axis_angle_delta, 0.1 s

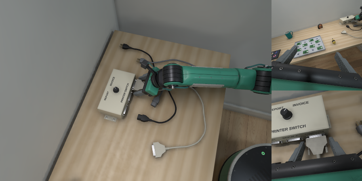R 444 -786 28, 42 -48 -77, -75 -66 0, 70. L 515 71 339, 52 -75 -40, -85 -40 -35, 110. Camera 642 -414 875, -18 -39 -90, -85 52 -5

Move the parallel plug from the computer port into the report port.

right position: 0.0 0.0 0.0
left position: 0.0 0.0 0.0; rotation: -0.69 -0.73 -0.02 0.1
